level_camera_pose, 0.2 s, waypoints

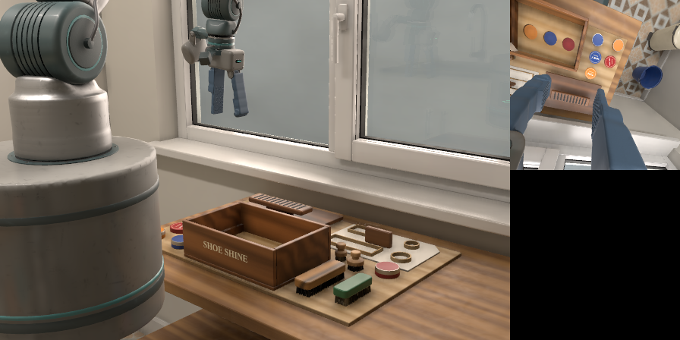R -94 254 1539, -8 100 6, -72 -10 69, 68. Base. Camera 578, -1 26 97, 100 2 0
R477563635492600506428490569068 B500500500

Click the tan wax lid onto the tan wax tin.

R473564646492599507428489569068
